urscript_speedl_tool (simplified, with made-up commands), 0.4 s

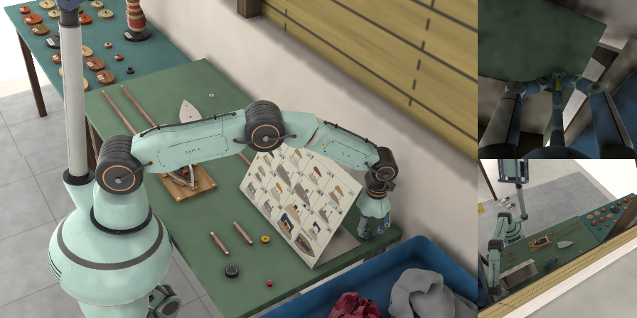R 378 1216 1162, 0 100 0, 30 0 -95, 20, tips 0 -18 146, 16 9 147, -16 9 147. Base. Camera 1246, 0 63 78, 100 0 0

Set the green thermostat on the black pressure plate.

speedl(in_tool([0.000, 0.000, 0.000, 0.00, 0.00, 0.00]), a=5)
rq_move(241)
set_thumb([0.000, 0.016, -0.001])
set_index([-0.015, -0.009, 0.000])
set_middle([0.015, -0.010, 0.000])
set_base([0.000, 0.000, 0.000])
